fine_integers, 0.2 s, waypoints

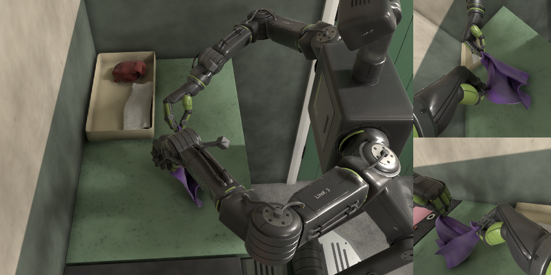R 482 -74 1008, -1 72 -70, 99 13 11, 0, tips 16 39 123, 22 52 125, 2 47 126, -12 47 122, -28 49 109. L 488 77 1021, 14 2 -99, -25 97 -1, 0, tips 15 -42 124, 22 -54 127, 5 -43 122, -12 -47 122, -28 -49 109. Base. Camera 402 836 1959, 0 -68 -74, -100 0 0
48218,-7443,100795,-16054,-19199,-7954,0,1579,3946,12263,2177,5219,12537,217,4723,12564,-1248,4722,12189,-2801,4899,10902,48752,7690,102080,-3859,29769,107,0,1503,-4160,12435,2222,-5372,12664,459,-4337,12212,-1225,-4681,12176,-2805,-4903,10920,0,0,0

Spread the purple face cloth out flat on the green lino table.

46248,-6980,104457,-15597,-19691,-7916,0,2001,7090,10526,1893,3138,11507,511,3644,11910,-1247,4785,12189,-2789,4981,10901,47042,8071,106296,-3595,29357,155,0,2066,-7984,10210,1826,-2738,11454,496,-3948,12012,-1225,-4675,12177,-2794,-4977,10919,-2,-6,-5
